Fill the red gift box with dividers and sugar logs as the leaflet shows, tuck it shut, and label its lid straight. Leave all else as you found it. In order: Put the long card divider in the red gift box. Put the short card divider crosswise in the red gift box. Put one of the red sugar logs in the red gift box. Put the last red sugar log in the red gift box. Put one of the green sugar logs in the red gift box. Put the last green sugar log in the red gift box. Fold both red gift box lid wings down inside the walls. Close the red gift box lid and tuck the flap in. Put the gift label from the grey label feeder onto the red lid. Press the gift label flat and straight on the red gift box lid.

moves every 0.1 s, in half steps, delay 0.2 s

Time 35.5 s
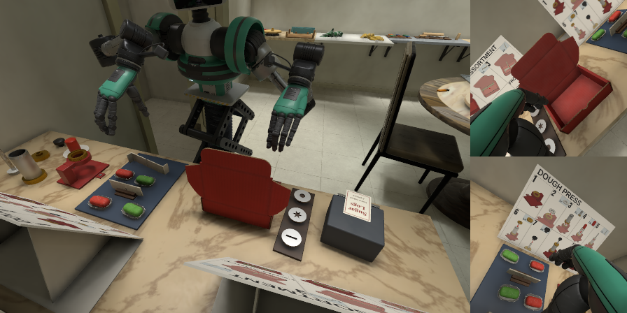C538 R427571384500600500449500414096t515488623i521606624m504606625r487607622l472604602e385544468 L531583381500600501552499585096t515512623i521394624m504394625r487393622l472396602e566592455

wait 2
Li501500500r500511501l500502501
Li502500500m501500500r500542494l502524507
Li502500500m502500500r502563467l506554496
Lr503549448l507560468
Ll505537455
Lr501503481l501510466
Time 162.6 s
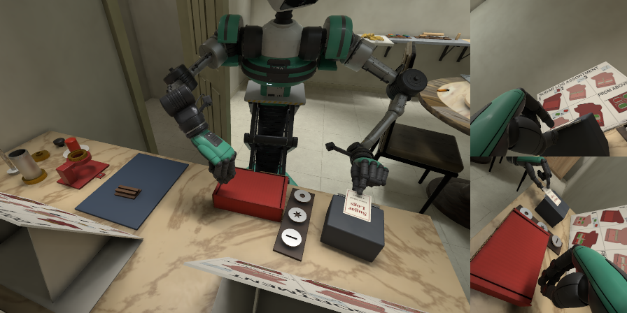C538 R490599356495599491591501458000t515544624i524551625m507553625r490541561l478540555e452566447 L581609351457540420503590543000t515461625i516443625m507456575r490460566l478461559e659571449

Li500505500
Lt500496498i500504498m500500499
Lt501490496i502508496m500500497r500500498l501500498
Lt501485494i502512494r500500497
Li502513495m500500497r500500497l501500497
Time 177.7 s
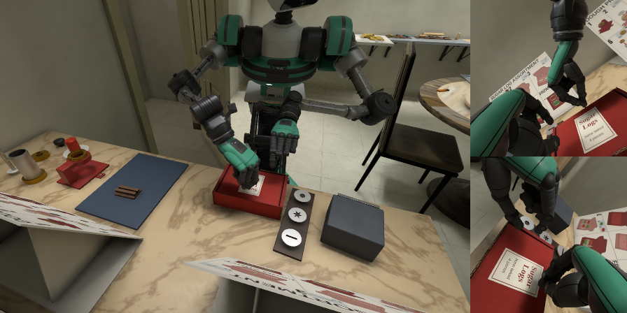C538 R502602360496600493586500450000t513545622i523553624m506557625r490540564l479539557e450569450 L532596372483582445524557579010t514471624i516435626m506457574r490460566l479461560e633583431

R421454547509518495500t500491500i500509500m500508500 L590456495501490498500i500497500e567460526
R432460544508516497500t500490500i500510500m500509500 L578464498501492498500t500502500i500498500e559464525
R452470533505512498500 L557474500500494500500e542474519
R471480520505508498500 L534484498500494500500e524484511
R486492507 L514494498
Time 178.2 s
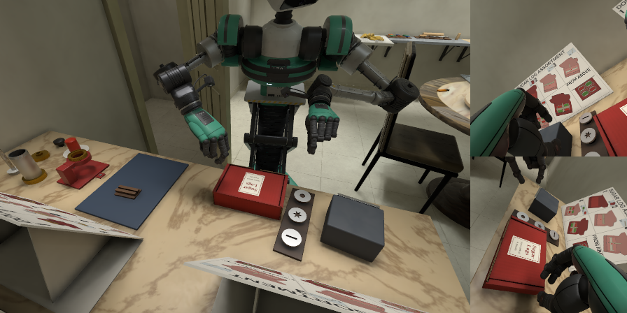C538 R483590373498600499577501436025t515527624i524567625m506567625r490540566l478539560e437565462 L554585371488582445517557581018t515476624i515431626m506456574r490460566l479461560e649574437

R496498500
R500502500500500500500 L500502500
hold
hold
hold
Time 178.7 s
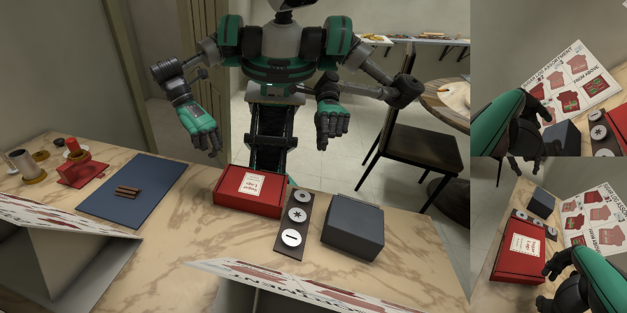C538 R480588374499600501576501434030t515524624i524569625m506569625r490540566l478539560e436565463 L558584371490582444516557581018t515476624i515430626m506456574r490460566l479461560e650573437

L500500500
hold
hold
hold
hold
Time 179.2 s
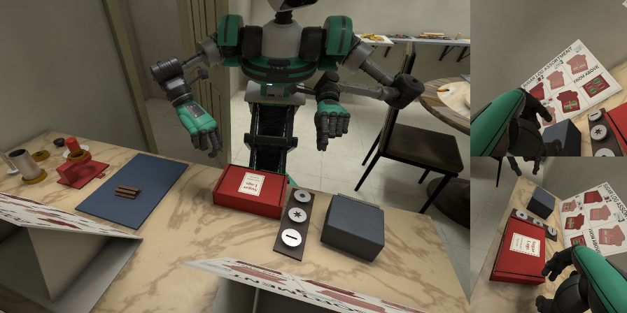C538 R480588374499600501575501434030t515524624i524569625m506569625r490540566l478539560e436565463 L558584370490583444516557581018t515476624i515430626m506456574r490460566l479461560e650573437

hold
hold
hold
hold
hold
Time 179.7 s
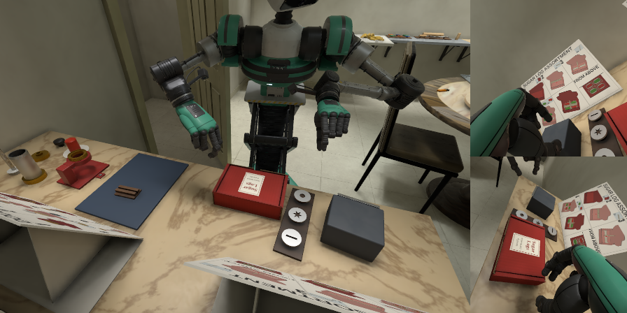C538 R480588374499600501575501434030t515524624i524569625m506569625r490540566l478539560e436565463 L558584371490582444516557581018t515476624i515430626m506456574r490460566l479461560e650573437

done
